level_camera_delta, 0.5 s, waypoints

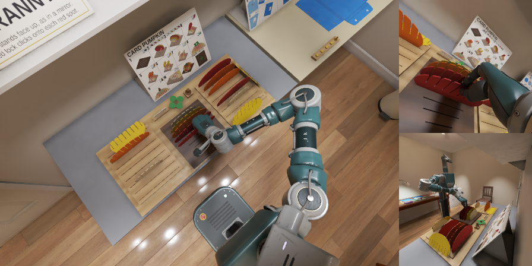R 0 950 305, -13 97 18, -57 -23 79, 0, tips 14 37 124, 23 49 125, 6 53 125, -10 43 55, -22 42 51. Base. Camera 1082, 1 96 28, 100 -1 0

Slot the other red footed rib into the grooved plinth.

R501503500500500500520t501493499i500516500m500509500r500498506l500497504
